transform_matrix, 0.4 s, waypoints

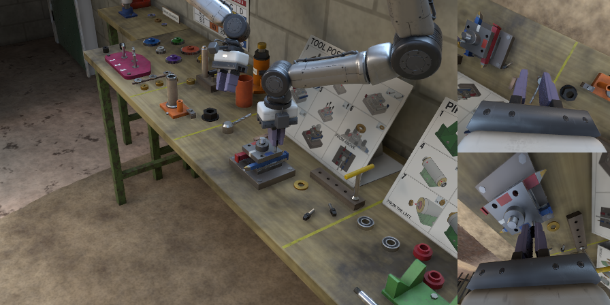R 30 -31 113, 0 0 -100, 94 -35 0, 9. L 34 210 166, -44 -30 -85, -24 95 -21, 24. Base. Camera -717 -904 818, 47 69 -55, 82 -57 -1
right matrix: 0.349 0.937 -0.002 0.030 0.937 -0.349 -0.001 -0.031 -0.002 -0.002 -1.000 0.113; gripper: 0.009
left matrix: -0.869 -0.237 -0.435 0.034 -0.109 0.948 -0.300 0.210 0.484 -0.213 -0.849 0.166; gripper: 0.024
base: 0.000 0.000 0.000

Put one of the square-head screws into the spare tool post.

right matrix: 0.603 0.798 -0.002 0.030 0.798 -0.603 -0.001 -0.031 -0.002 -0.001 -1.000 0.104; gripper: 0.000
left matrix: -0.931 -0.021 -0.364 0.035 0.056 0.978 -0.201 0.211 0.361 -0.208 -0.909 0.167
